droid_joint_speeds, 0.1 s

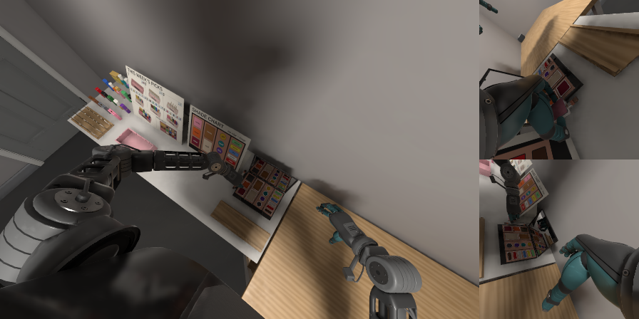R joints -16 43 -1 132 52 -68 -17, 379 -233 264, 0 1 -100, 70 71 1, 96, tips 15 -12 123, 21 106 124, 4 106 125, -13 107 122. L joints 16 48 -61 95 70 -35 -71, 365 172 31, 21 5 -98, 4 100 6, 21, tips 17 -22 107, 17 -70 108, 7 -45 63, -10 -42 56. Torso joints 718. Base. Head 35 69. Camera 206 32 896, 30 21 -93, 57 -82 0

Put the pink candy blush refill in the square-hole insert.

[0.00, 0.00, -0.01, 0.00, -0.01, 0.00, 0.00, 0.00, 0.000, 0.000, 0.000, 0.000, 0.000, 0.000, 0.000, 0.000, 0.000, 0.000, 0.000, 0.000, 0.20, -0.51, -0.01, -0.39, -0.42, -0.10, 0.34, 0.94, 0.000, 0.000, 0.000, 0.000, 0.000, 0.000, 0.000, 0.000, 0.000, 0.000, 0.000, 0.000, 0.000, 0.000, 0.000, 0.00, 0.00, 0.00]
